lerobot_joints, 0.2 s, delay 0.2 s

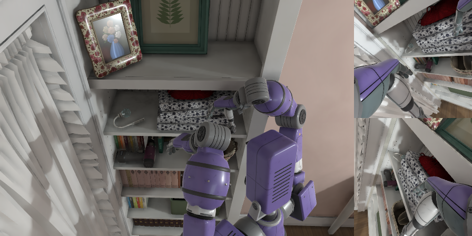R joints 161 21 -82 74 -69 113 -122, 285 -56 1587, 0 0 -100, 100 0 0, 96, tips 15 -12 123, 23 106 124, 6 106 125, -10 40 66. L joints 6 146 64 83 -49 102 -135, 250 151 1585, 0 -2 -100, -100 -1 0, 96, tips 15 12 123, 21 -106 124, 4 -106 125, -13 -107 122. Torso joints 541. Camera -147 557 2285, 55 -50 -68, -68 -73 -1
{"right_j1.pos": 161.5, "right_j2.pos": 21.3, "right_j3.pos": -82.5, "right_j4.pos": 73.6, "right_j5.pos": -68.6, "right_j6.pos": 113.2, "right_j7.pos": -121.5, "right_grip.pos": 100, "right_thumb_x.pos": 15.0, "right_thumb_y.pos": -12.3, "right_thumb_z.pos": 123.0, "right_index_x.pos": 23.2, "right_index_y.pos": 105.5, "right_index_z.pos": 124.3, "right_middle_x.pos": 6.1, "right_middle_y.pos": 106.3, "right_middle_z.pos": 125.3, "right_ring_x.pos": -10.1, "right_ring_y.pos": 40.2, "right_ring_z.pos": 66.4, "left_j1.pos": 5.7, "left_j2.pos": 146.3, "left_j3.pos": 64.5, "left_j4.pos": 82.8, "left_j5.pos": -49.4, "left_j6.pos": 101.8, "left_j7.pos": -135.1, "left_grip.pos": 100, "left_thumb_x.pos": 15.1, "left_thumb_y.pos": 12.0, "left_thumb_z.pos": 123.1, "left_index_x.pos": 21.1, "left_index_y.pos": -105.6, "left_index_z.pos": 124.2, "left_middle_x.pos": 4.0, "left_middle_y.pos": -106.2, "left_middle_z.pos": 125.3, "left_ring_x.pos": -12.6, "left_ring_y.pos": -106.9, "left_ring_z.pos": 121.5, "t1.pos": 541.2}

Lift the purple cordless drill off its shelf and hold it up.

{"right_j1.pos": 161.5, "right_j2.pos": 21.4, "right_j3.pos": -82.5, "right_j4.pos": 73.6, "right_j5.pos": -68.6, "right_j6.pos": 113.1, "right_j7.pos": -121.5, "right_grip.pos": 100, "right_thumb_x.pos": 14.9, "right_thumb_y.pos": -12.0, "right_thumb_z.pos": 123.1, "right_index_x.pos": 22.6, "right_index_y.pos": 105.6, "right_index_z.pos": 124.3, "right_middle_x.pos": 5.4, "right_middle_y.pos": 106.3, "right_middle_z.pos": 125.3, "right_ring_x.pos": -10.1, "right_ring_y.pos": 40.2, "right_ring_z.pos": 66.3, "left_j1.pos": 4.9, "left_j2.pos": 144.2, "left_j3.pos": 62.1, "left_j4.pos": 85.7, "left_j5.pos": -48.8, "left_j6.pos": 94.8, "left_j7.pos": -123.8, "left_grip.pos": 100, "left_thumb_x.pos": 15.0, "left_thumb_y.pos": 12.0, "left_thumb_z.pos": 123.1, "left_index_x.pos": 21.1, "left_index_y.pos": -105.6, "left_index_z.pos": 124.2, "left_middle_x.pos": 4.0, "left_middle_y.pos": -106.2, "left_middle_z.pos": 125.3, "left_ring_x.pos": -12.6, "left_ring_y.pos": -106.9, "left_ring_z.pos": 121.5, "t1.pos": 541.2}
